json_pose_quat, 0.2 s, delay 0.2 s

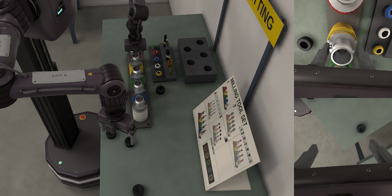R 453 -359 310, -1 0 -100, 98 -20 -1, 110. L 342 226 124, 0 0 -100, 95 33 0, 57. Base. Camera 696 -850 1174, -17 61 -78, 97 25 -1
{"right": {"position": [0.453, -0.359, 0.310], "rotation": [0.002, -0.775, -0.632, 0.004], "gripper": 0.110}, "left": {"position": [0.342, 0.226, 0.124], "rotation": [0.001, -0.580, -0.815, -0.001], "gripper": 0.057}, "base": [0.000, 0.000, 0.000]}

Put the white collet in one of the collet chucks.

{"right": {"position": [0.454, -0.359, 0.311], "rotation": [0.002, -0.775, -0.632, 0.003]}, "left": {"position": [0.342, 0.227, 0.141]}}
